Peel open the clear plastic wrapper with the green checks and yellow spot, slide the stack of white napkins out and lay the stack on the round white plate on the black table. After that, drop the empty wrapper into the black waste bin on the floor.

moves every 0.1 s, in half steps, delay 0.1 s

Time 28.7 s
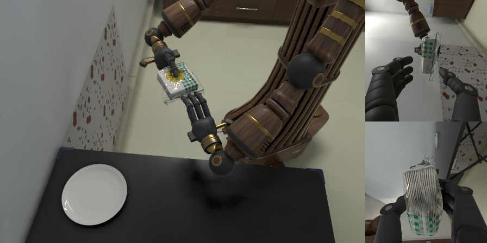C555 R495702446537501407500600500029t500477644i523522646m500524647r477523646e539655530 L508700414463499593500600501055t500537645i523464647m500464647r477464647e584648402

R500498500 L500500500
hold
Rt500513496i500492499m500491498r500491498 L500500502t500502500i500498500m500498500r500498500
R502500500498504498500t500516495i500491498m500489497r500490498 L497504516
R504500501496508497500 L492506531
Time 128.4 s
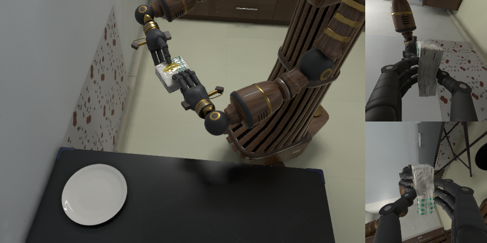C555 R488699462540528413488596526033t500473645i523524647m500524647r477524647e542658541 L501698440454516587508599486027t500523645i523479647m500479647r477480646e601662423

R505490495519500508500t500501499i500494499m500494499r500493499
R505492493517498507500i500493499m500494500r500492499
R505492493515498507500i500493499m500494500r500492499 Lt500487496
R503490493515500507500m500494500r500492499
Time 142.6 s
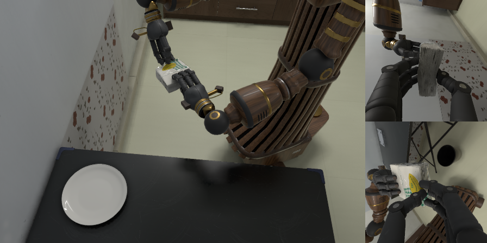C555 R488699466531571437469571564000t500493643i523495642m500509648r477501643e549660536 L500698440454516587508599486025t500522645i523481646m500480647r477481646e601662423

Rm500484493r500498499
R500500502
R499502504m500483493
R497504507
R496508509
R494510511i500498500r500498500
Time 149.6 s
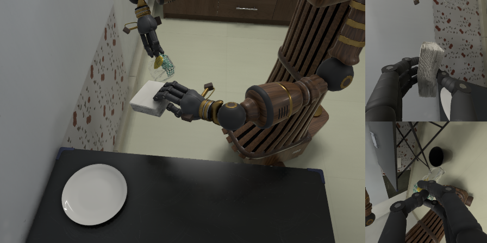C555 R476710488531571437469571564000t500497641i523492641m500511649r477497642e539657550 L486682405418531548527595485025t500522644i523481646m500480647r477481646e612661413

L457452437495470493500
L457454437497470493500
L455452438497472493500
L455452438497472493500
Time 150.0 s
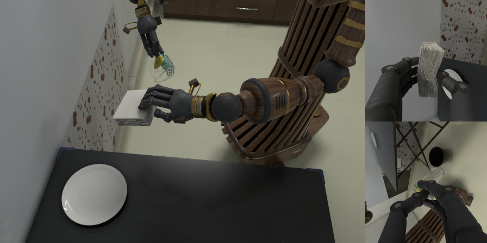C555 R476710488531571437469571564000t500497641i523492641m500511649r477497642e539657550 L475670389411538526536593490025t500522644i523481646m500480647r477481646e605658408

L453454438498470491500
L451454439498470491500
L448454441498470491500
L448456443500468492500
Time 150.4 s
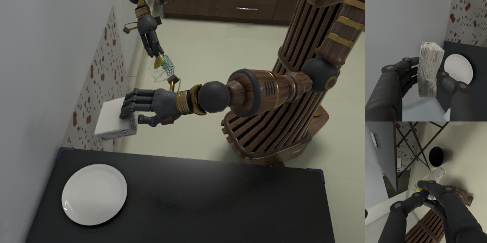C555 R476710488531571437469571564000t500497641i523492641m500511649r477497642e539657550 L466662376410543508543590496025t500522644i523481646m500480647r477481646e596655406

L446458445500468492500
L444460444500468492500
L443464446500468490500
L444470452502468490500
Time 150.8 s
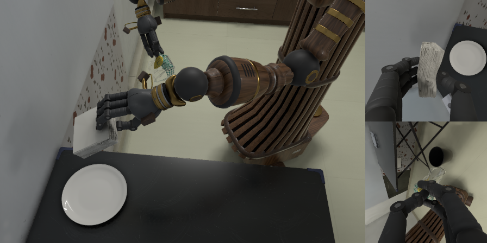C555 R476710488531571437469571564000t500497641i523492641m500511649r477497642e539657550 L453653363414549487548587507025t500522644i523481646m500480647r477481646e581648406

L451478460502472492500
L461484470501476494500
L473490481501482496500
L482492488500490498500
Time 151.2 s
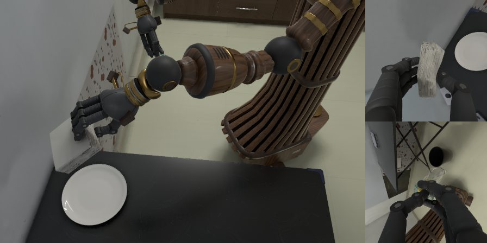C555 R476711488531571437469571564000t500497641i523492641m500511649r477497642e539657550 L443649354421554471551584519025t500522644i523481646m500480647r477481646e565636407

hold
L498498500500498500500
hold
hold
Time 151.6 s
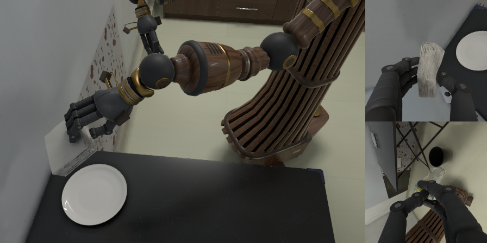C555 R476711488531571437469571564000t500497641i523492641m500511649r477497642e539657550 L441649353422555469551584520025t500522644i523481646m500480647r477481646e563634407

L502498500
L502500500
R502506500e502508500 L502506500e500506500
R502514500e502518500 L502514500e500516500
R500524500e502528500 L500524500e500526500
R498534500e500536500 L500532500e500534500
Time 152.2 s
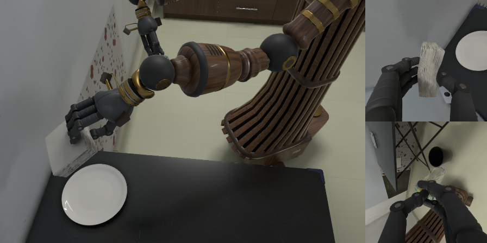C555 R476712488531571437469571564000t500497641i523492641m500511649r477497642e539659551 L442650353422555469551584521025t500522644i523481646m500480647r477481646e563636407

R500542500e500540500 L500542500e500542500
R502548500e500542500 L500548500e502544502
R502550500e500542498 L502548500e502544502
R500548500e500542498 L502546500e502542502
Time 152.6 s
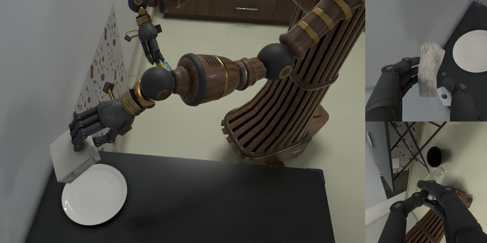C555 R476722488531571437469571564000t500497641i523492641m500511649r477497642e539667550 L441660353422555469551584520025t500522644i523481646m500480647r477481646e563645407

R500542500e500542500 L502542500e500542502
R500540500e502542500 L500540500e500542502
R502540500e502542500 L500540500e500542502
R502538500e502542500 L502536502e500540502
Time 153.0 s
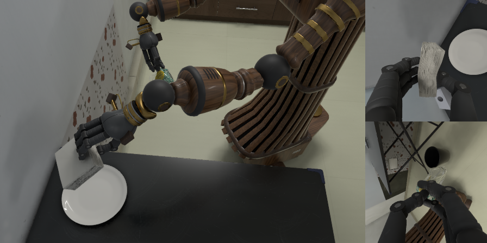C555 R476732488531571437469571564000t500497641i523492641m500511649r477497642e538676550 L442670353422555469551584520025t500522644i523481646m500480647r477481646e563654407

R500540500e502540500 L502538502e500540502
R500538500e500540500 L500538500e500540500
R500540500e502542500 L500540500e500540500
R500538500e502542502 L500536500e500540500
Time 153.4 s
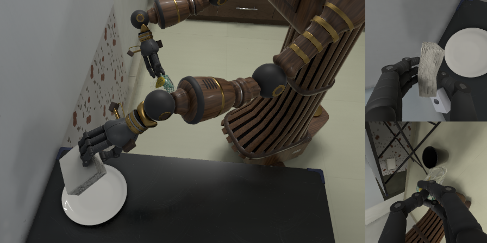C555 R476741488531571437469571564000t500497641i523492641m500511649r477497642e538685550 L442679353422555469551584520025t500522644i523481646m500480647r477481646e563663407

R502538500e502542502 L502538500e500542500
R502540502e502542500 L502538500e500542500
R500540502e500542500 L502540500e500542500
R500542500e500542500 L500540500e500542500
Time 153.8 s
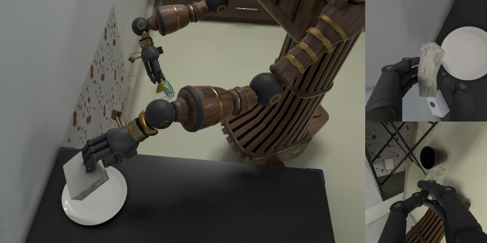C555 R476750488531571437469571564000t500497641i523492641m500511649r477497642e539695550 L442688353422555469551584520025t500522644i523481646m500480647r477481646e563672407

R500542500e500542500 L500542500e500542500
R500542500e502542500 L500540500e500542500
R500540500e502542500 L502538500e500542500
R502538500e502542500 L502538500e500542500
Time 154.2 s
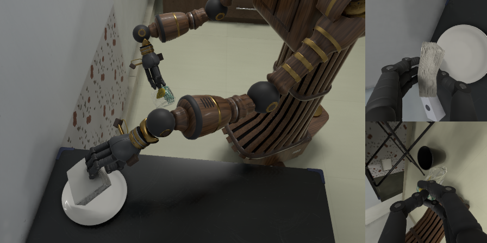C555 R476759488531571437469571564000t500497641i523492641m500511649r477497642e538704550 L441697353422555469551584520025t500522644i523481646m500480647r477481646e563682407

R502538500e502542500 L502538500e500540500
R500532500e502542502 L500532500e498540500
R500524500e502536502 L500522500e498534500
R500514500e502522502 L500512500e498520500
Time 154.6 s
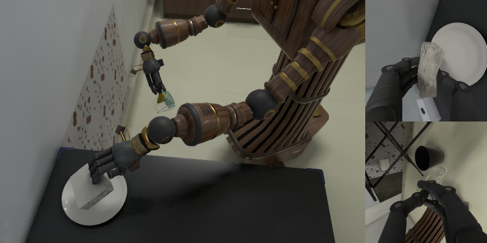C555 R476767488531571437469571564000t500497641i523492641m500511649r477497642e539713550 L442706353422555469551584520025t500522644i523481646m500480647r477481646e563691407

hold
hold
hold
hold
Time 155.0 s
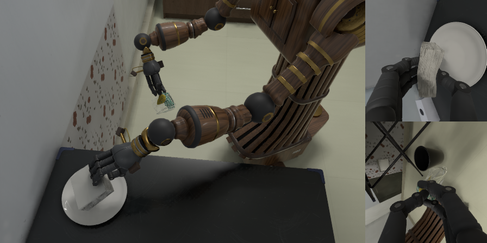C555 R476769488531571437469571564000t500497641i523492641m500511649r477497642e539716550 L441707353422555469551584520025t500522644i523481646m500480647r477481646e563693407

hold
hold
L494506501
L484514499
L478522498498500500500
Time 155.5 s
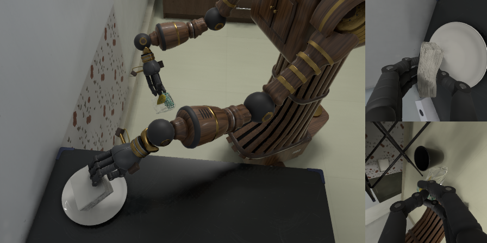C555 R476769488531571437469571564000t500497641i523492641m500511649r477497642e539716550 L440708353422555469551584520025t500522644i523481646m500480647r477481646e563693407

L476526497
L478526496
L484524497
L490520498
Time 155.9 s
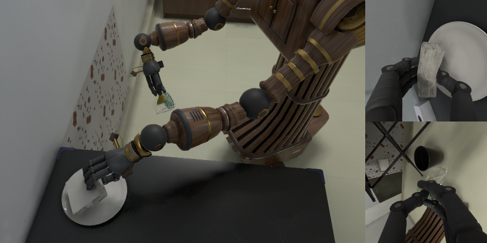C555 R476769488531571437469571564000t500497641i523492641m500511649r477497642e539716550 L435715352422555469551584520025t500522644i523481646m500480647r477481646e558688407

L496516499
L500510500
L500506500
L502504500
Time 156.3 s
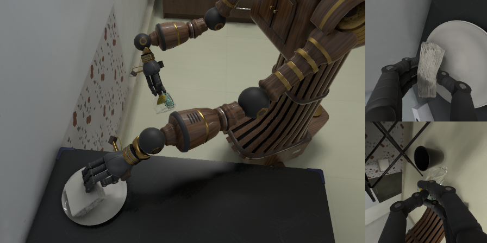C555 R476769488531571437469571564000t500497641i523492641m500511649r477497642e539716550 L434717352422554469551584520025t500522644i523481646m500480647r477481646e557687407

hold
hold
hold
L504504501t500485495i500507498m500508497r500506498
L507506503500500498500t500498499i500496500m500497499r500496500
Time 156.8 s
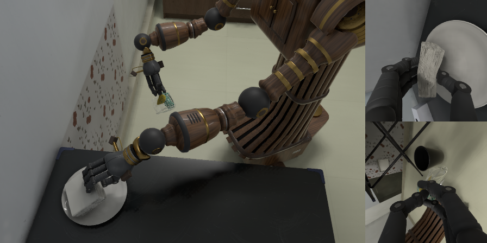C555 R476769488531571437469571564000t500497641i523492641m500511649r477497642e539716550 L434718352422554469551584520025t500522644i523481646m500480647r477481646e557687407

L507504503503500496500t500513500i500485500m500486500r500484500
L507500503503500496500t500517500i500482500m500483500r500482500
L508502502501498494500t500518500i500484500m500484500r500483500
L506504501502500492500t500514500i500492500m500491500r500491500
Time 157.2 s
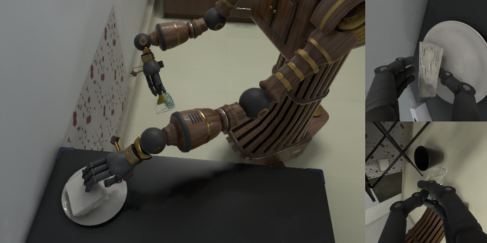C555 R476769488531571437469571564000t500497641i523492641m500511649r477497642e539716550 L436719353424557469553582521050t500534645i523466647m500466647r477466647e558688407

L506502503503500493500t500509500m500497500r500497500
L506504503503500493500
L504506503504500491500
L502506500504500491500
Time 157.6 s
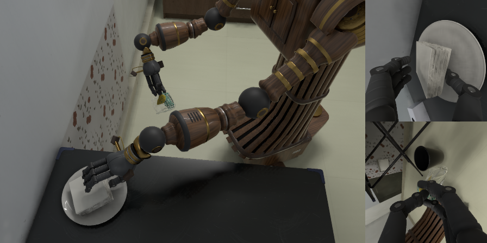C555 R476769488531571437469571564000t500497641i523492641m500511649r477497642e539716550 L437720353428563471558578523067t500545645i523461647m500461647r477460647e557687407

L500506500504500491500t500499500
L500508500504500489500t500498500
L500506500504500489500t500497500
L500506500504500491500t500496500
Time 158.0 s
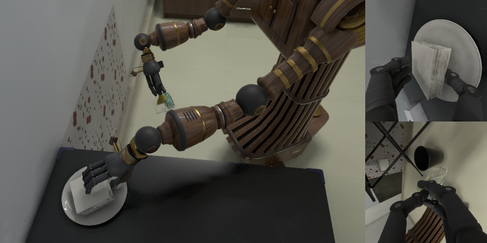C555 R476769488531571437469571564000t500497641i523492641m500511649r477497642e539716550 L437722353433568472564573525067t500545645i523461647m500461647r477460647e555683406

L500506500503500494500
L502504500503500496500t500497500
L502502500t500497500
hold
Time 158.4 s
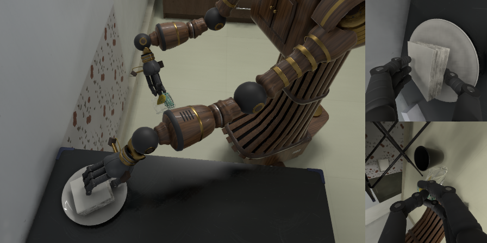C555 R476769488531571437469571564000t500497641i523492641m500511649r477497642e539716550 L438724353435572474567570527063t500541645i523461647m500461647r477460647e553679405

hold
Lt500498499
hold
L506500503
L509502504
L513502505
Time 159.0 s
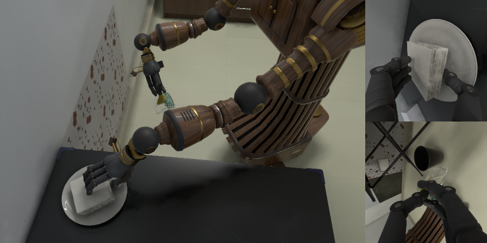C555 R476769488531571437469571564000t500497641i523492641m500511649r477497642e539716550 L438724354435572474567570527061t500539644i523461647m500461647r477460647e554681406

L517500505
L519496508
L521490508t500501501
L525482509
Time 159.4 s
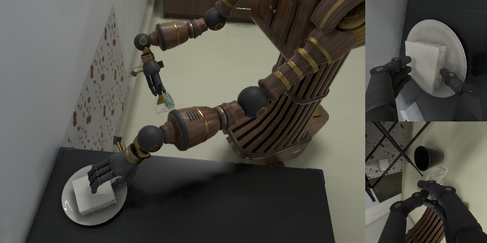C555 R476769488531571437469571564000t500497641i523492641m500511649r477497642e539716550 L442723355435572474567570527061t500539644i523461647m500461647r477460647e557686407

L528472512
L528460514
L526448513
L528434516498500502500
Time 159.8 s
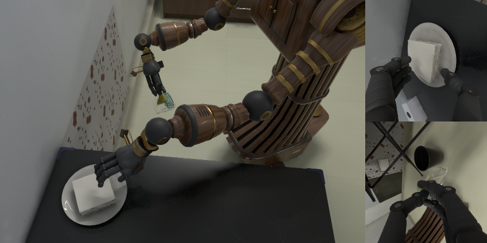C555 R476769488531571437469571564000t500497641i523492641m500511649r477497642e539716550 L448716358435572474566570527062t500541645i523461647m500461647r477460647e561692408

R500496500 L529422520497500506500
R502488490496500499500 L528412524497500507500
R502478480493498497500 L527406528497500507500
R504468468489498494500 L525402529496500509500
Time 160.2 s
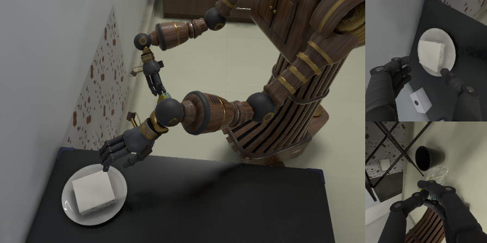C555 R476768486532569435470572562000t500497641i523492641m500511649r477497642e539716550 L454699362432568472563573525062t500541645i523461647m500461647r477460647e564696409

R504460458487498493500 L525402529496500509500
R505456454485496493500 L522402531496500509500
R505454456485496493500 L520400532498500510500
R505456456485498491500 L520402532498500508500
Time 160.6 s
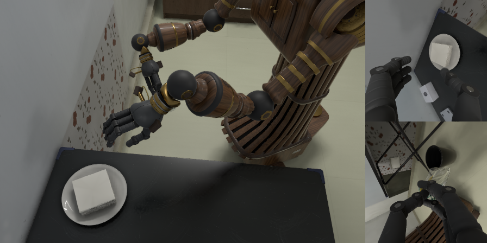C555 R477759477537561430472579554000t500497641i523492641m500511649r477497642e537715546 L459677369427562470558578523062t500540645i523461647m500461647r477460647e563696411

R505456454485498491500 L518402532497500507500
R505456454485496493500t500513493 L518402532496500509500
R505456456485496493500 L516400532496500509500
R505456456485496491500 L516400532496500509500
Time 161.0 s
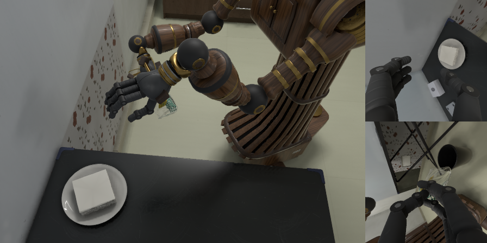C555 R478749467542550424476586544000t500497641i523492641m500511649r477497642e534713541 L463655376423556469552583521062t500540645i523461647m500461647r477460647e558691414

R505456456485498491500 L516400532496500509500
R505456454485498493500 L514400531496500509500
R505456454485496493500 L513400529496500509500
R505456456485496491500r500499499 L513404527497500507500
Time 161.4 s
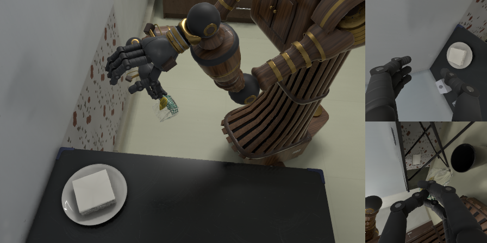C555 R479739457547539421481592534000t500497641i523492641m500511649r477497642e532711535 L466633383420550467546587518062t500540645i523461647m500461647r477460647e550682417

R505456456485498491500m500479491 L511410525497500507500
R505464462487498493500 L510422522497500507500
R504470468489498496500 L507436518497500506500
R502478478493498497500 L504454511499500504500
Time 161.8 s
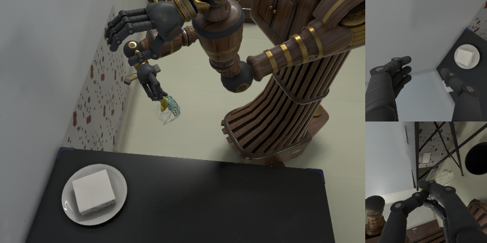C555 R480730448550528418485596524000t500497641i523492641m500511649r477497641e530708529 L469615388417544466541590516062t500540645i523461647m500461647r477460647e543671419

R501484486494500497500 L503470507499500504500
R502492492 L501484504
L502494502
hold
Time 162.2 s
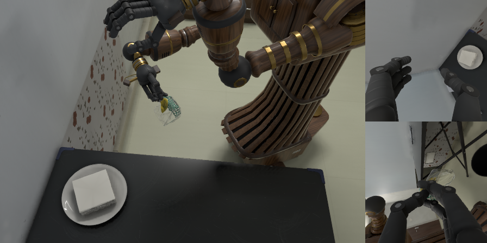C555 R481728445551524417487597521000t500497641i523492641m500512649r477497641e529707527 L469609389416542466539591516062t500540645i523461647m500461647r477460647e541666420

hold
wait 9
R500504500 L502504500
R500512500e498512500 L502512500e500512498
R500518500e500522500 L500518500e498520498
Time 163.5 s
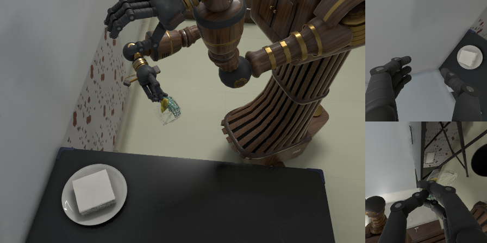C555 R481728445551524417487597521000t500497641i523492641m500512649r477497641e529707527 L469610389416542466539591516062t500540645i523461647m500461647r477460647e541667420

R500524500e500528500 L498524500e498524498
R500530500e500532500 L500530500e500530500
R502536500e500538500 L502536500e500538500
R502542500e500540500 L502542500e500542500
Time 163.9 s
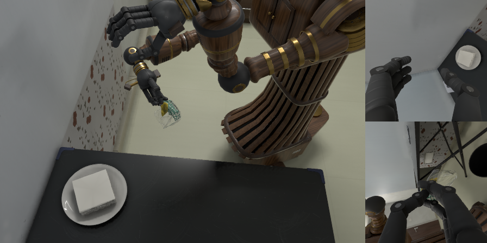C555 R481736445551524417487597521000t500497641i523492641m500512649r477497641e529715527 L469617389416542466539591516062t500540645i523461647m500461647r477460647e541675420

R500548500e498538500 L500548500e502546500
R500548500e498538500 L500548500e502546500
R500542500e498538500 L500542500e502544500
R500538500e500538500 L502538500e500540500
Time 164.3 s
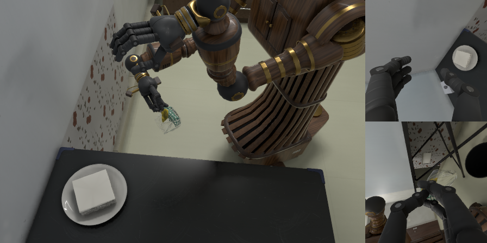C555 R481745445551524418487597521000t500497641i523492641m500512649r477497641e529721527 L469627389416542466539591516062t500540645i523461647m500461647r477460647e541682420

R500536500e500540500 L502536500e500538500
R502538500e500540500 L500538500e500538500
R502536500e500540500 L500536500e500536500
R500538500e500538500 L500538500e500538500
